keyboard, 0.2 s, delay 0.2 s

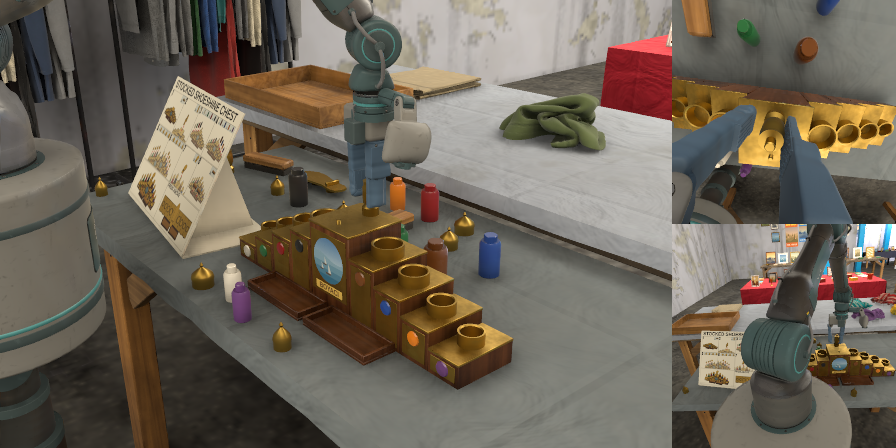R 49 438 1169, 0 100 -1, 47 0 -89, 36. Base. Camera 1340, -1 38 92, 100 3 0

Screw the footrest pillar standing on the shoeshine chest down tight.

> d2 r1 w6 q25
